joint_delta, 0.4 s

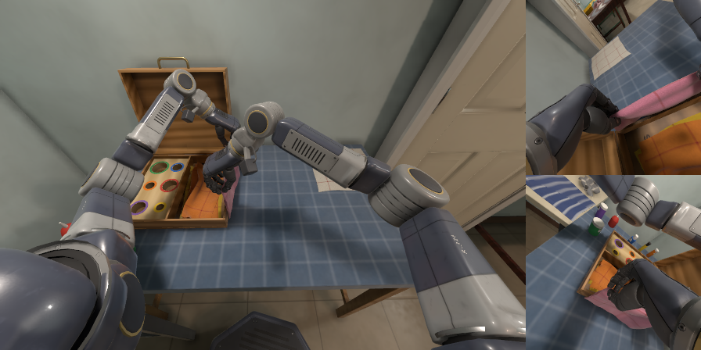R joints -9 85 -71 67 96 -73 -31, 406 209 133, 0 0 -100, -23 97 0, 0, tips 15 45 121, 20 59 124, 4 58 124, -13 56 122, -28 57 109. L joints 40 79 -54 54 92 -92 -59, 597 260 129, 0 0 -100, -34 94 -1, 0, tips 15 -39 125, 22 -52 126, 4 -49 125, -12 -47 122, -28 -49 109. Torso joints 471. Base. Head 14 46. Camera 112 22 533, 67 17 -72, 25 -97 0

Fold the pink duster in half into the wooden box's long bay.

R462486492473481522503500t501504499i500495499m500499499r500500500l500501500 L522481500497493496468500t501483494i498511496m501504498r500500500l500500500 B500500500
